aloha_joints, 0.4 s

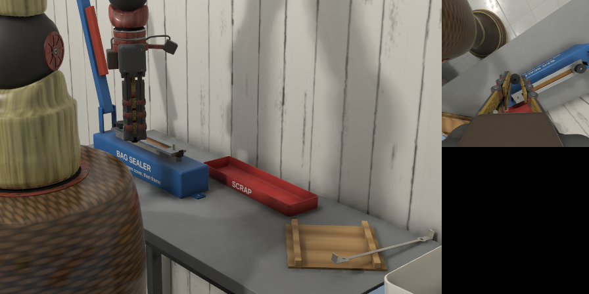R joints -41 -2 38 114 -1 29 -117, 339 262 137, 0 -1 -100, 36 93 -1, 24. Torso joints 246. Camera -273 -989 576, 52 79 -33, 84 -55 0
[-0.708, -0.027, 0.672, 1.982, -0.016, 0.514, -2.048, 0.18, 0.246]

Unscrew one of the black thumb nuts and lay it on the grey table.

[-0.731, 0.004, 0.713, 1.984, -0.001, 0.440, -1.736, 0.15, 0.246]
